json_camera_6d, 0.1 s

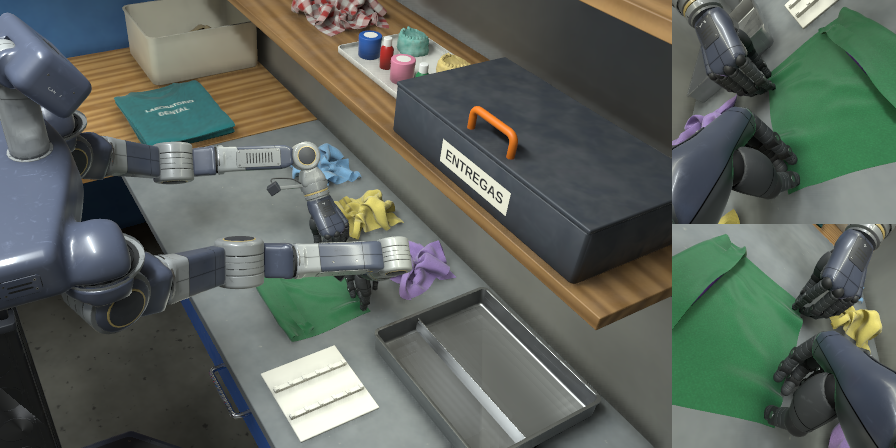R 49 162 1602, -4 79 62, -37 -58 72, 22, tips 15 17 125, 21 60 125, 4 50 126, -13 50 122, -28 51 109. L -30 69 1713, -4 78 62, -56 -53 63, 5, tips 14 -29 126, 21 -51 126, 4 -48 126, -12 -50 122, -27 -52 109. Base. Camera 1126, 4 -79 -62
{"right": {"position": [0.049, 0.162, 1.602], "rotation": [-0.927, 0.205, -0.315, -0.374, -0.584, 0.720], "gripper": 0.022, "thumb": [0.015, 0.017, 0.125], "index": [0.021, 0.060, 0.125], "middle": [0.004, 0.050, 0.126], "ring": [-0.013, 0.050, 0.122], "little": [-0.028, 0.051, 0.109]}, "left": {"position": [-0.030, 0.069, 1.713], "rotation": [-0.825, 0.324, -0.462, -0.563, -0.530, 0.634], "gripper": 0.005, "thumb": [0.014, -0.029, 0.126], "index": [0.021, -0.051, 0.126], "middle": [0.004, -0.048, 0.126], "ring": [-0.012, -0.050, 0.122], "little": [-0.027, -0.052, 0.109]}, "base": [0.000, 0.000, 0.000]}

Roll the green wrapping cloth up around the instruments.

{"right": {"position": [0.048, 0.167, 1.606], "rotation": [-0.926, 0.203, -0.319, -0.376, -0.589, 0.716], "gripper": 0.006, "thumb": [0.016, 0.036, 0.121], "index": [0.020, 0.054, 0.123], "middle": [0.004, 0.048, 0.124], "ring": [-0.013, 0.050, 0.122], "little": [-0.027, 0.052, 0.109]}, "left": {"position": [-0.029, 0.074, 1.715], "rotation": [-0.827, 0.320, -0.463, -0.561, -0.524, 0.641], "gripper": 0.000, "thumb": [0.017, -0.052, 0.120], "index": [0.021, -0.044, 0.123], "middle": [0.004, -0.045, 0.124], "ring": [-0.012, -0.047, 0.122], "little": [-0.028, -0.050, 0.109]}, "base": [0.000, 0.000, 0.000]}
